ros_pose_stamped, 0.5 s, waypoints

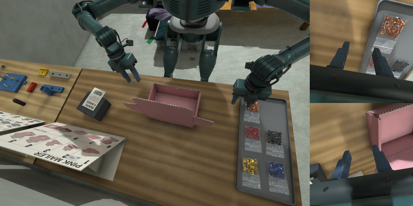R 458 -188 148, 21 30 -93, -4 95 30, 44. L 454 285 87, 9 0 -100, 3 100 0, 48. Base. Camera 781 97 702, -37 -25 -90, -27 95 -16
right_pose: {position: {x: 0.4583, y: -0.1883, z: 0.1475}, orientation: {x: -0.002, y: 0.982, z: 0.154, w: 0.108}}
right_gripper: {position: 0.0443}
left_pose: {position: {x: 0.4543, y: 0.2849, z: 0.0872}, orientation: {x: 0.014, y: 0.999, z: -0.002, w: 0.045}}
left_gripper: {position: 0.0481}
base: {forward: 0.0000, left: 0.0000, turn_left: 0.000}

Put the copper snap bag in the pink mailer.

right_pose: {position: {x: 0.4582, y: -0.1883, z: 0.1466}, orientation: {x: -0.002, y: 0.982, z: 0.154, w: 0.109}}
left_pose: {position: {x: 0.4439, y: 0.3540, z: 0.0761}, orientation: {x: 0.015, y: 1.000, z: 0.000, w: 0.005}}
base: {forward: 0.0001, left: 0.0001, turn_left: 0.000}
